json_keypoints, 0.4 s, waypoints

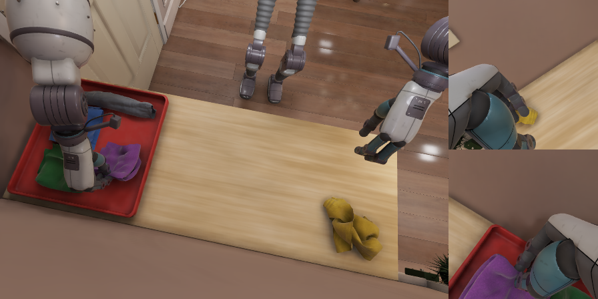R 894 -505 73, -9 1 -100, 99 -7 -9, 0, tips 21 48 153, 32 65 155, 8 63 156. L 729 159 193, 8 -8 -99, -99 14 -9, 32, tips 21 -32 153, 30 -84 154, 6 -84 155. Base. Camera 980 -177 765, -29 -1 -96, -14 99 3
{"right": {"points": [904.4, -506.6, 192.8, 884.1, -504.7, 74.1, 904.0, -506.1, 72.4], "thumb": [21.4, 47.9, 153.4], "index": [31.6, 65.0, 154.6], "middle": [7.9, 62.9, 155.8]}, "left": {"points": [719.2, 168.1, 312.4, 703.9, 162.7, 190.7, 754.7, 155.3, 195.6], "thumb": [21.1, -32.0, 153.2], "index": [29.7, -84.0, 154.5], "middle": [5.8, -83.7, 154.9]}, "base": [0.0, 0.0, 0.000]}

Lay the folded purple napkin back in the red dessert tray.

{"right": {"points": [909.8, -506.5, 189.8, 891.1, -505.2, 70.9, 911.0, -506.6, 69.4], "thumb": [25.8, 83.1, 137.1], "index": [28.9, 42.7, 143.8], "middle": [7.4, 48.2, 147.4]}, "left": {"points": [719.2, 168.4, 312.3, 703.7, 162.9, 190.6, 754.8, 155.5, 195.5], "thumb": [21.3, -32.6, 153.2], "index": [29.7, -84.1, 154.4], "middle": [5.8, -83.8, 154.8]}}
